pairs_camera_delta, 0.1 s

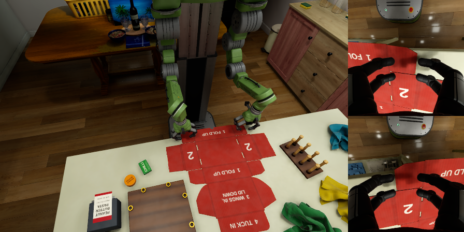R 64 112 1055, 20 58 79, 97 -24 -7, 44, tips 18 -30 131, 18 30 131, -18 30 131, -18 -30 131. L 405 68 1079, -14 63 76, 98 -2 20, 44, tips 18 30 131, 18 -30 130, -18 -30 130, -18 30 130. Base. Camera 929, -3 -61 -79

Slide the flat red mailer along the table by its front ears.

R: position x=+0 y=+5 z=+5 grip=-1 thumb thumb_x=+0 thumb_y=+0 thumb_z=+0 index index_x=+0 index_y=+0 index_z=+0 middle middle_x=+0 middle_y=+0 middle_z=+0 ring ring_x=+0 ring_y=+0 ring_z=+0 | L: position x=+1 y=+4 z=+6 thumb thumb_x=+0 thumb_y=+0 thumb_z=+0 index index_x=+0 index_y=+0 index_z=+0 middle middle_x=+0 middle_y=+0 middle_z=+0 ring ring_x=+0 ring_y=+0 ring_z=+0 | base forward=+0 left=+0 turn_left=+0.0
